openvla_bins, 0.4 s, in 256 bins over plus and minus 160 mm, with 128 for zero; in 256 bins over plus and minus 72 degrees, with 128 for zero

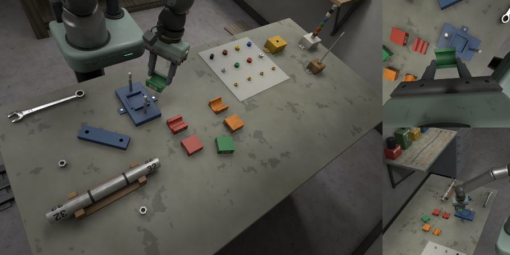R -91 -150 681, -27 67 69, -88 -47 11, 49. Camera 631, 17 -53 -83

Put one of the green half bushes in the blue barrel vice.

109 124 119 135 110 95 92
